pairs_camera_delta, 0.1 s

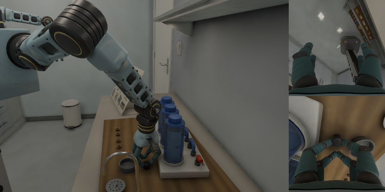R 2 235 684, -3 91 41, -94 11 -33, 19, tips 19 -17 129, 19 18 131, -19 4 130, -19 -5 130. L -594 -244 1201, 0 95 31, 84 17 -52, 112, tips 19 66 131, 19 -66 131, -19 -66 131, -19 66 131. Base. Camera 470, 0 -95 -32

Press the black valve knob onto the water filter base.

R: position x=+0 y=-33 z=-8 rotation rx=-0.4 ry=+0.6 rz=-0.1 grip=-15 thumb thumb_x=+0 thumb_y=+28 thumb_z=-15 index index_x=+0 index_y=-43 index_z=-31 middle middle_x=+0 middle_y=-38 middle_z=-34 ring ring_x=+0 ring_y=+37 ring_z=-33 | L: position x=+0 y=+0 z=+0 rotation rx=+0.0 ry=+0.0 rz=+0.1 | base forward=+0 left=+0 turn_left=+0.0
